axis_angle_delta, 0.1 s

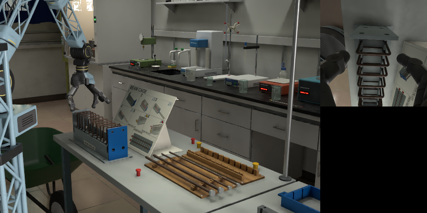R 658 -126 172, 3 2 -100, 69 -73 1, 89, tips 0 -57 176, 30 121 161, 0 55 178, -30 124 158. Base. Camera -1214 -827 621, 96 16 -23, 16 -99 0

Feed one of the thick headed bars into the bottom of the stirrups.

position: 0.0 0.0 0.1; gripper: 9.0; thumb: 0.0 0.1 0.0; index: 0.0 0.5 -0.4; middle: 0.0 0.0 0.0; ring: 0.0 0.1 0.0
base: 0.0 0.0 0.0
